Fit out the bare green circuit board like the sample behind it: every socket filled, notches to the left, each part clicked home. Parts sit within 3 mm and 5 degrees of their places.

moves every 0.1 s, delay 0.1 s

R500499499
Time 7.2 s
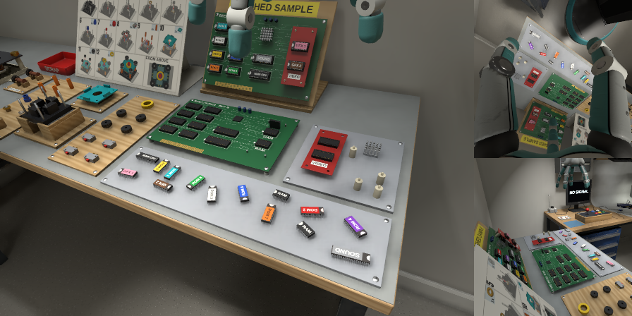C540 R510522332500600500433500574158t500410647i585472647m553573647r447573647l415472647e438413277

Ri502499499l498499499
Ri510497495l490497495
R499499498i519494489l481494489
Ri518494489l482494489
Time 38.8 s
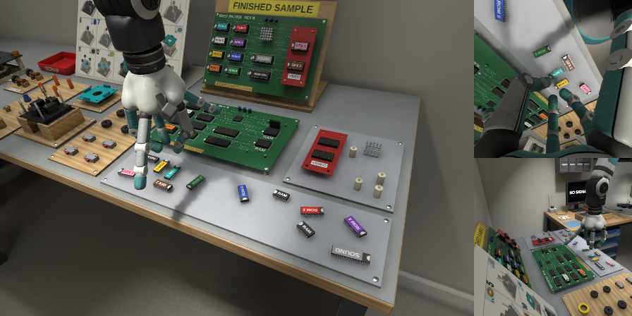C540 R462585364500600500412500547023t500481646i613464629m511516647r488516647l387463629e442433318

hold
R498507496
R496515494500501500500
R495524493
R496528494
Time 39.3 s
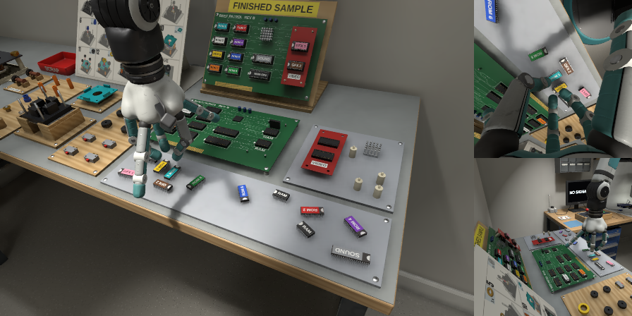C540 R461591362500600500412500548023t500481646i613464629m511516647r488516647l387463629e443436321

R497525495
R499516497
R500507498
hold
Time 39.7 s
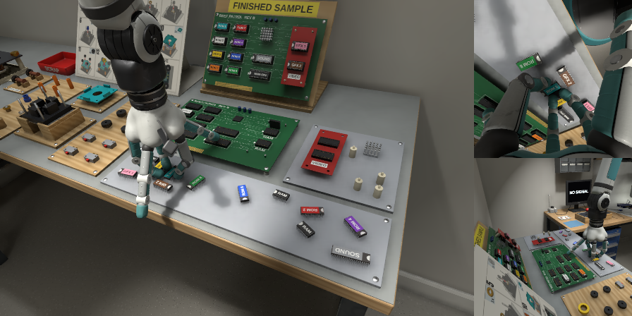C540 R460599361500600500412500548023t500481646i613464629m511516647r488516647l387463629e445441325

hold
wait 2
Rt500503500m498497500r502497500
Rt500504500m497496500r503496500
Rt500504500m497496500r503496500
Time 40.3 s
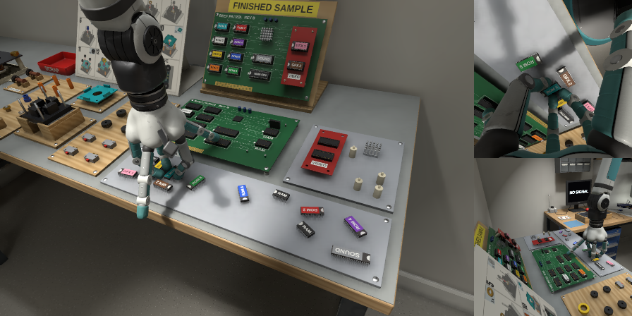C540 R460599361500600500412500548018t500483646i613464629m510514647r490514647l387463629e445442326

Rm497495500r503496500
Rt500502499m499498499r501498499
Rt500505497i498501502m498496497r503496497l502501501
Rt500509495i494502505m496494496r504495496l505502504
Rt500509495m496494496r504494496l506502505
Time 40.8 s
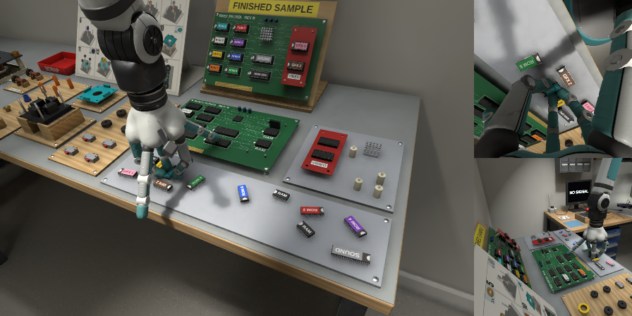C540 R460599361500600500412500548014t500484647i612464630m509512647r491512647l389464631e445442326

R500494499i494502505m496493496l506502505
R500484499i494502505l506502505
R500475505500496500500i494502505l506502505
R501469516500487500500i494502504l506502504
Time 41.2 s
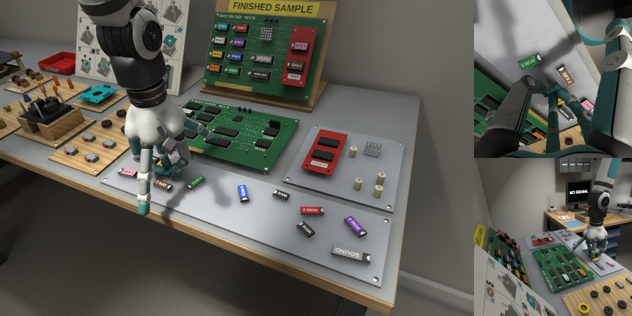C540 R460594361500600500412500547013t500485646i604466636m508512646r492512646l396466636e444438322

R502474532500476500500i494502504l506502504
R503487546500465500500i493502504l506502504
R504497555500458500500i493502504r502494497l507502504
R504499558500455500500i493502504l506502504
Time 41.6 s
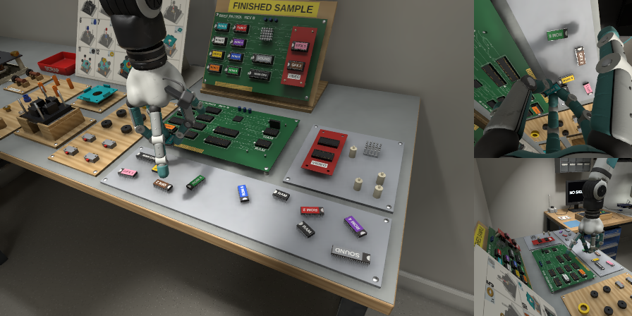C540 R461586378500600500400500507013t500485646i597469641m508512646r492512646l403468641e442440326

R504499558501455500500
R504499557501455500500i496501502m497493496l503501501
R503499554501457500500l501500500
R503499549501461500500
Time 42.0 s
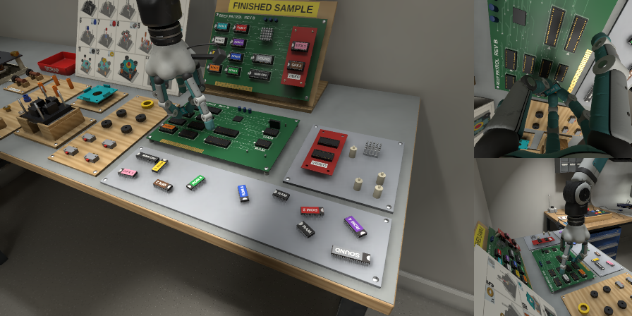C540 R464586403500600499418500443013t500485646i591470645m508512646r492512646l409470644e442453336

R503502541501468500500i499501500l502501501
R502507532501474500500
R501512521501482500500
R501515509501492500500
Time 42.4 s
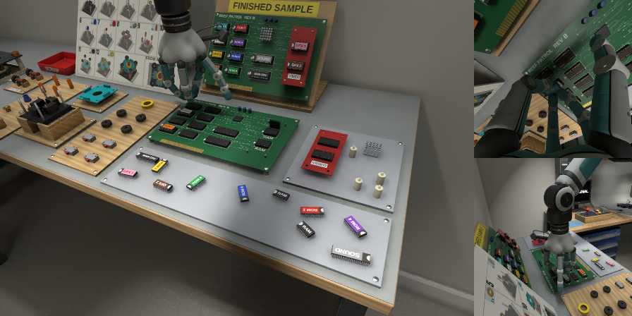C540 R465589420500600500452500413013t500485646i589471645m508512646r492512646l410471645e442467342

R501513501
hold
hold
hold
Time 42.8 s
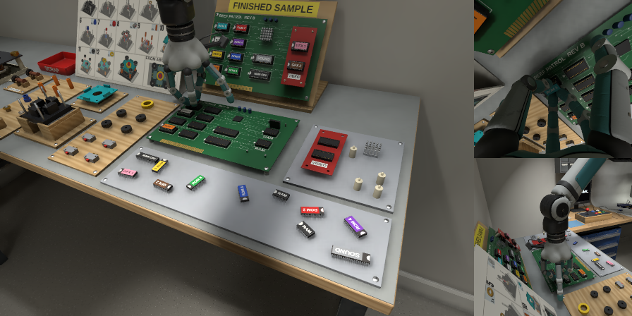C540 R466593422500600500455500411013t500485646i589471645m508512646r492512646l411471645e442469343

hold
R500499499
Rm498493497r502494497
hold
hold
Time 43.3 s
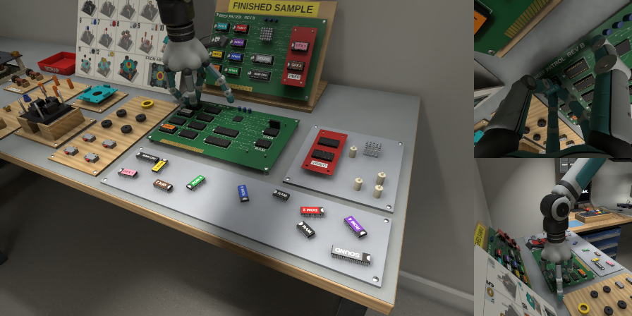C540 R466593422500600500455500411013t500485646i589471645m508512646r492512646l411471645e442469343

R500500498500499500500
R500502498
R500503498500499500500
R500502498
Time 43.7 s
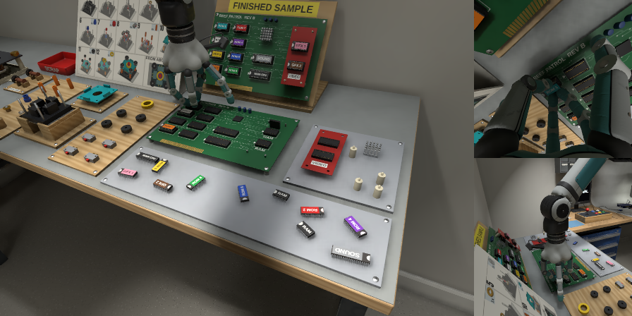C540 R466595422500600500456500410013t500485646i589471645m508512646r492512646l411471645e442470343

R499502498
hold
R500500499
hold
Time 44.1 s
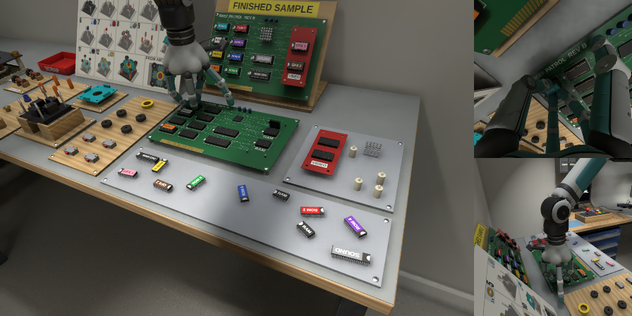C540 R466595422500600500456500410013t500485646i589471645m508512646r492512646l411471645e442471343

hold
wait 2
Rt500505498m499496498r501497499
R500500498t500501500m500500501r501500500
Rt500499500m500501500r500501500
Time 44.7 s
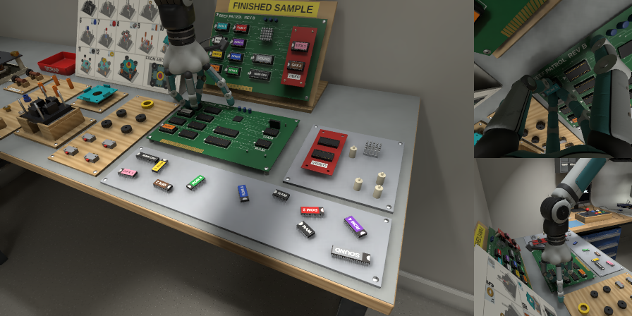C540 R466595422500600500456500410014t500484647i589471645m508511646r492512646l411471645e442471343

Rm501501500r499501500
Rt500499499m501501500
Rm502502500r499501500
Rt500498499m502503500r498502500
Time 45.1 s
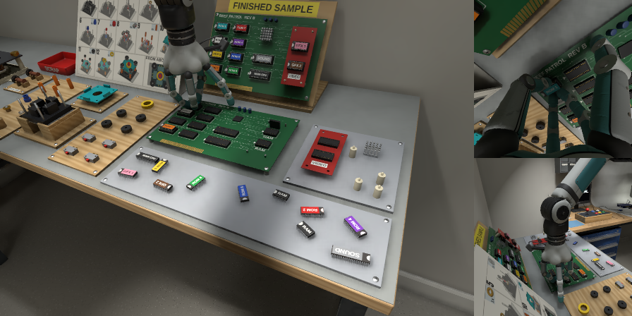C540 R466595422500600500456500410016t500482646i589471645m509512646r491513646l411471645e442471343

Rm503503501r498503500
Rt500499500m503503501r499501500
Ri506498497m502503501r499501500l494498497
R500497499i514495492m501501500l487496492
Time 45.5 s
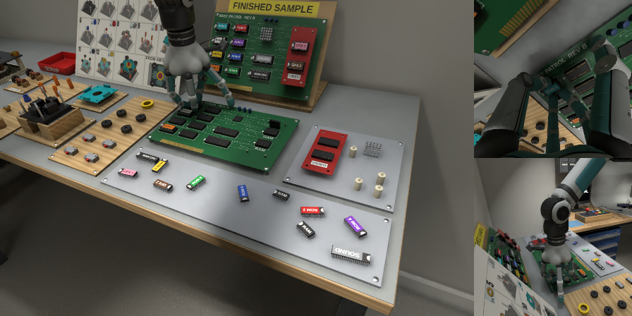C540 R466596422500600500456500410021t500481646i590471644m511515647r490515646l410471645e443471344

R500495499i516495491l487496492
R500493499i515495490l487496491
R500492499i510496492l489496492
R500493499i506498495l491497493
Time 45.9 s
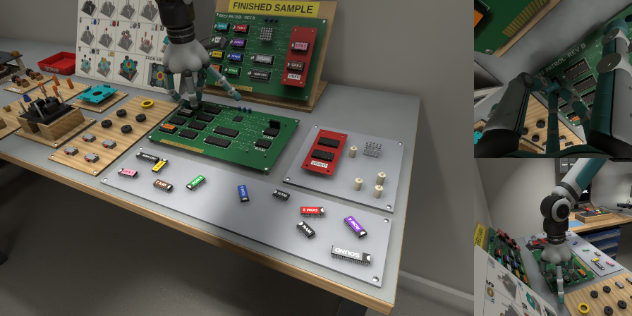C540 R466594422500600500456500410022t500481646i609465633m512516646r489515646l393465634e442470343

Ri504499496l494498495
Ri502499498
hold
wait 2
R500498501t500502500m498498500r501498500
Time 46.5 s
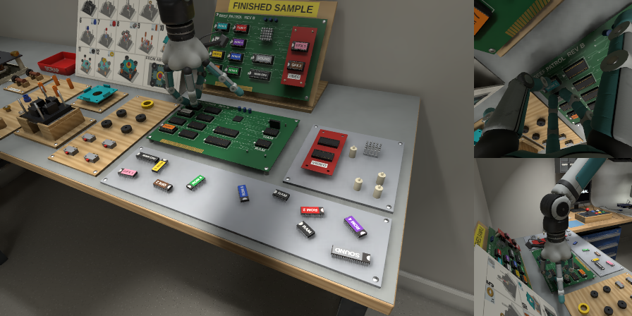C540 R466593422500600500456500410022t500481646i613463629m512516646r489515646l388463630e442469343

R500499504t500504500m497496500r502497500
R501499506
R501499505t500501500m499499499r500499500
R501500503t500501499i499501501m499499499r501499499l501500501
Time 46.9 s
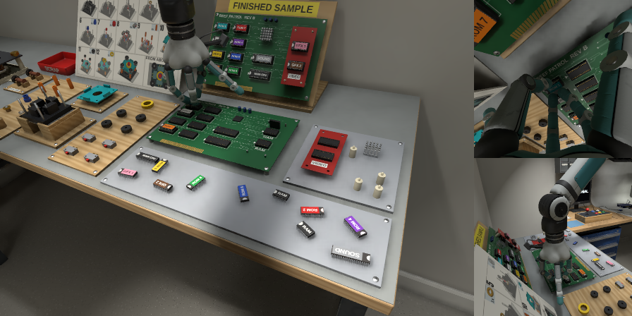C540 R466593424500600500456500410015t500485646i613463629m509512647r491513646l388463630e442472344

R500500501t500502500i500500499m499499500r501499500l500500499
R500502499t500501500i499500500m499499500r501499500l501500500
R500504498i497501502l501501501
R500506499t500500501i502500499r500500501l497499497
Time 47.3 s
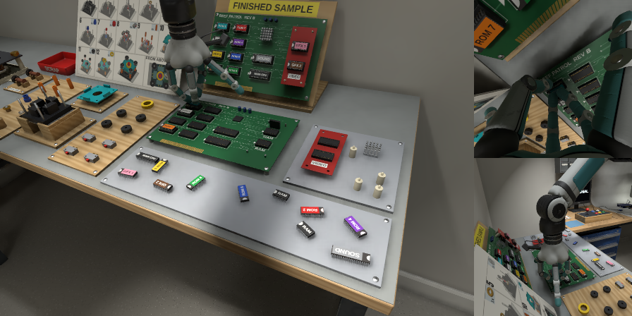C540 R466594425500600500456500410012t500486646i611464630m508511646r491511646l391464633e442473344

R500508499t500501500i501500500r501500500l496499497
R501512499i498500502l498499498
R502515500t500501499i497501503m499500500r500499500
Rl501500501
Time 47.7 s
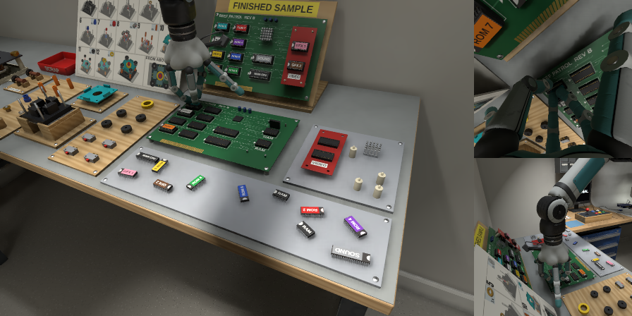C540 R466594425500600500456500410010t500486646i611464631m508510645r493511645l389464631e443475345

Ri498501502l503501502
R501513499i499500501
hold
Rl502501502
hold
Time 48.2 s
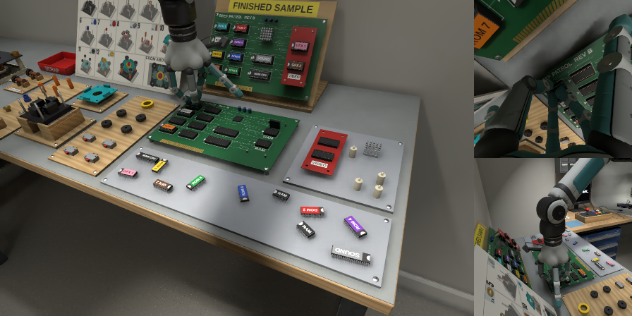C540 R466595425500600499456499410009t500487645i609464633m507510644r493510644l393465634e443475345

hold
R502502500m501501502r499501502
R502490498t500496500i502500498m502504502r497504502l497499498
R505474491501504500500t500493501i503499497m504506502r496506502l494498495
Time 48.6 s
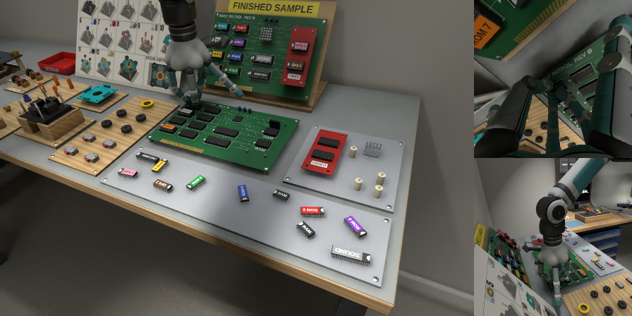C540 R466594425500600499456499410012t500486645i609464633m508511645r492511645l393465635e443474344

R508462479501508500500t500493501i504499496m504506501r496506501l494498494
R514470461501514500500i504499496
R519487448500519500500l498499498
R522497444499521500500l498499498
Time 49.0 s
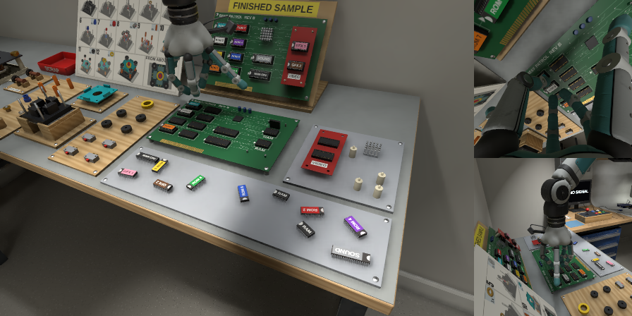C540 R472583410500600501439500421025t500479646i609465632m512517646r488517646l390464632e445455336

R522499444499521500500
R521500444500521500500l498499498
R521499443500521500500l497499497
R522499443499521500500
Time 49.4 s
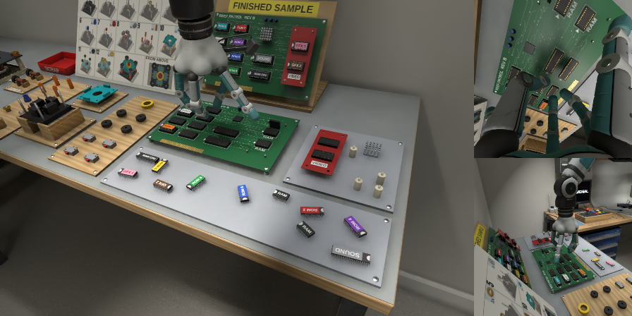C540 R481583386500600501417500444026t500479646i609465633m512517646r488517646l389464631e450444325

R522499444499521500500l498500498
R521500445499521500500
R520499447499520500500
R518500453500516499500l497499497
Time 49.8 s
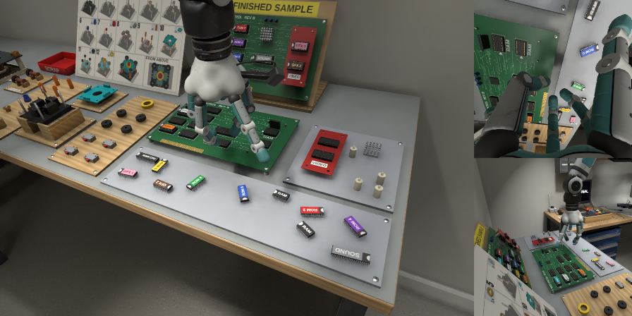C540 R489583362499600500404499473026t500479646i609465633m512517646r488517646l389464631e456436314

R515501461500512499500
R511503471499507500500l497499497
R507503480l498499498
R503502489
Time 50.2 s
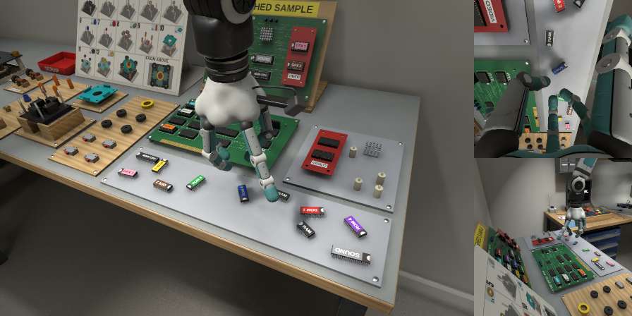C540 R494584349500600500401500485026t500479646i609465633m512517646r488517646l388464630e459434309

hold
Rl500500499
hold
hold
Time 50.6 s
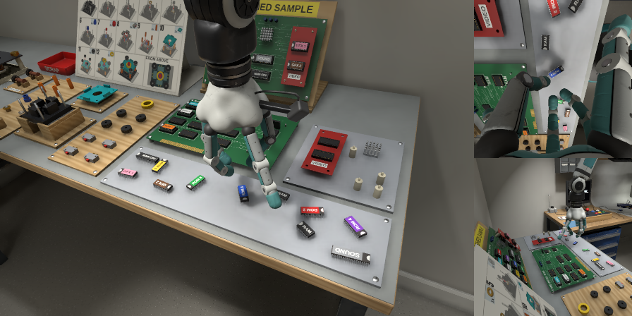C540 R494584348500600500401500484026t500479646i609465633m512517646r488517646l389464631e459434309

R501507496
R502516494l498499498
R501525492500499500500l498499498
R501529493
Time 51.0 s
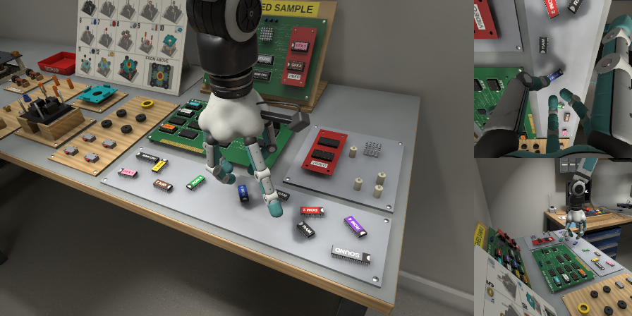C540 R495591346500600500401500484026t500479646i609465633m512517646r488517646l391465633e462438311

R500524495l496499496
R500516497
R500507498
Rl498499498
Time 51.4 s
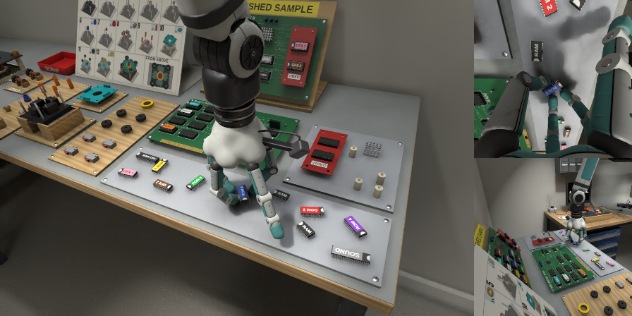C540 R495599345500600500401500484025t500479646i609465633m512517646r488517646l391465633e466443314

hold
hold
Rl496499496
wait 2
R499500499t500503500m498497500r501498500
Rt500504500m498496500r502496500
Rt500504500m497496500r502496500
Rt500504500m497496500r503496500
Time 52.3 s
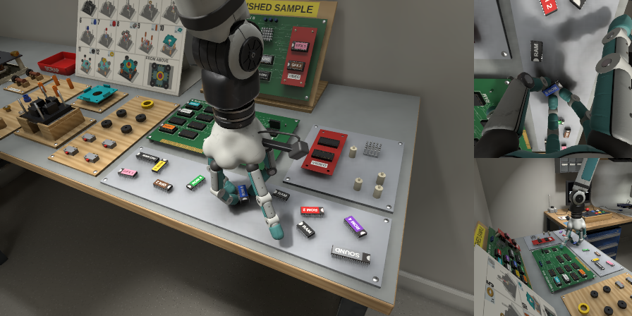C540 R495599345500600500401500484021t500482646i609465633m511515646r489516646l391465633e466444314

Rt500504500m497496500r503496500
Rt500499500m500500499r503496500
Rt500503498i503499497m498498498r501498498
Rt500506496i501499499m497495497r503497497l499500499
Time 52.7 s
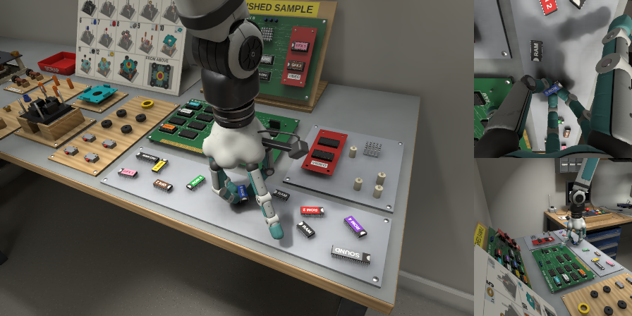C540 R495599345500600500401500484016t500483647i609465633m509512647r491512647l391465633e466443314

R501501498t500510495i497501502m496494497r503495496l502501502
Ri495502504l505501504
R500494499t500508496i494502505l506502504
R499483499i497501502l506502504
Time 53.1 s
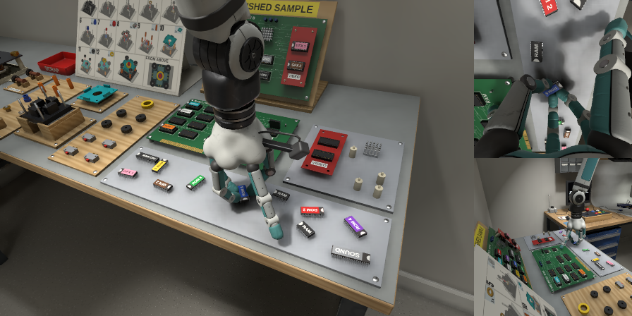C540 R495599345500600500401500484013t500485646i604466637m508512646r492512646l393465635e466444314

R497473504501506500500i498500501m498494497l506502504
R493469513501517500500l506502504
R488475523500528500500i496501502l507502504
R485487531499536500500i496502503l506502503
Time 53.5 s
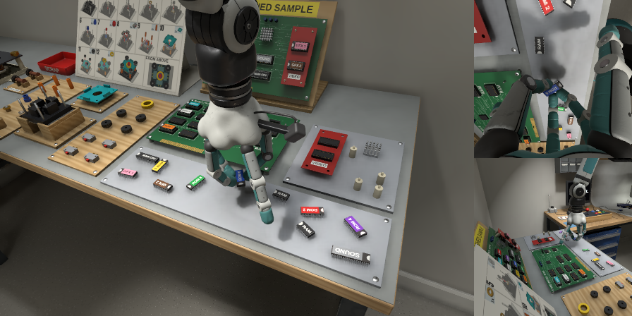C540 R493588350500600501400500501013t500485646i600467640m508512646r492512646l402468641e459436311

R483496535500541500500i495502503l505502503
R482500536500542500500m498493496l505502502
R482500535500543500500
R482499535501543500500i498500501r502494497l503501501
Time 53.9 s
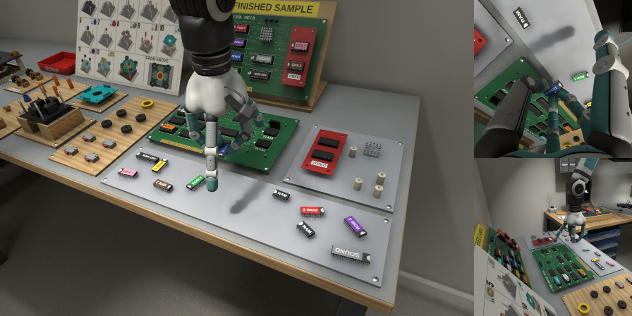C540 R487586363500600499414501551013t500485646i595469643m508511646r492512646l408470644e455438317

R482499535501544500500
R482499536501545500500
R481499537501545500500
R481499536501544500500
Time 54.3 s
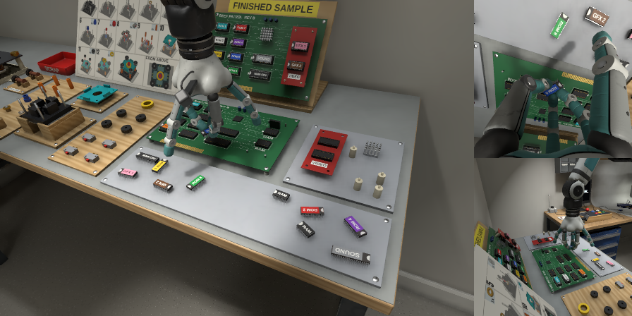C540 R479586380501600499464501593013t500485646i593469644m508511646r492512646l411471645e450443324

R482499535501543500500
R484502532501539501500
R487507526500532501500
R491512517500522500500
